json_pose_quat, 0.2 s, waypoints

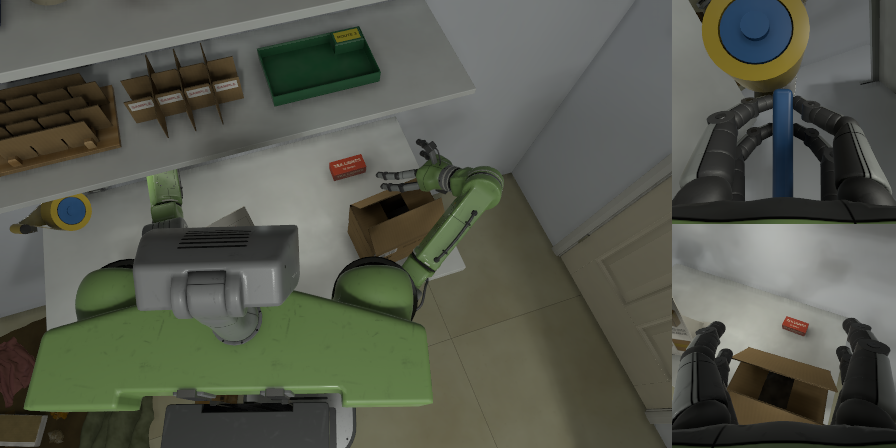R 512 -319 380, 61 55 -57, 67 -74 0, 126, tips 18 -74 146, 18 74 147, -18 74 147, -18 -74 146. L 528 559 294, -29 90 -31, 28 39 87, 15, tips 19 14 146, 18 -17 146, -18 -16 146, -18 15 146. Base. Camera -96 -126 1335, 42 -2 -91, -1 -100 1
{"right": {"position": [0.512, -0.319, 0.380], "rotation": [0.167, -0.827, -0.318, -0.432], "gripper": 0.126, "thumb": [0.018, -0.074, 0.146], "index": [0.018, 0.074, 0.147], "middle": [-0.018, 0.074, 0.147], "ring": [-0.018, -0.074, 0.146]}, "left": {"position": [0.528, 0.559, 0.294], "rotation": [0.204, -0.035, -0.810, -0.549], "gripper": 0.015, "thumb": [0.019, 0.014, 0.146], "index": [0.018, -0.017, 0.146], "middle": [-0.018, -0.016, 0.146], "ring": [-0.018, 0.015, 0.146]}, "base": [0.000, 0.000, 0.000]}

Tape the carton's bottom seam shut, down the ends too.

{"right": {"position": [0.512, -0.320, 0.380], "rotation": [0.166, -0.829, -0.314, -0.433], "thumb": [0.018, -0.074, 0.147]}, "left": {"position": [0.497, 0.605, 0.374], "rotation": [0.130, 0.114, -0.720, -0.672], "gripper": 0.001, "thumb": [0.018, -0.010, 0.133], "index": [0.018, 0.020, 0.124], "middle": [-0.018, 0.019, 0.126], "ring": [-0.018, -0.019, 0.126]}}
